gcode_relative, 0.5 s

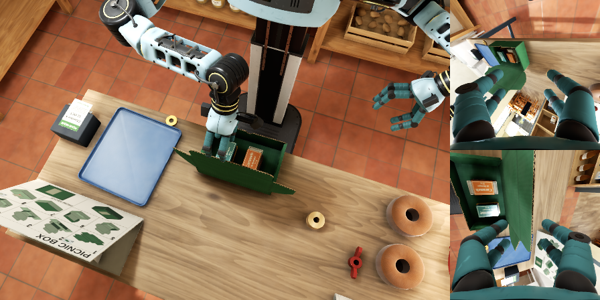R 501 -10 1203, 34 1 -94, 94 2 34, 52, tips 18 -34 131, 19 34 131, -19 34 131, -19 -34 131. L 246 377 1161, 35 -57 -74, 25 82 -51, 67, tips 19 42 131, 19 -42 131, -19 -42 131, -19 42 131. Base. Camera 762 126 1960, -31 -15 -94, -35 94 -3

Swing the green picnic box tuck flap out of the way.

T1 G91 G1 X19.9 Y0.2 Z-41.9 A0.4 B0.1 C-0.5 S52.2
T2 G91 G1 X0.0 Y0.0 Z0.0 A0.0 B0.0 C0.0 S67.9
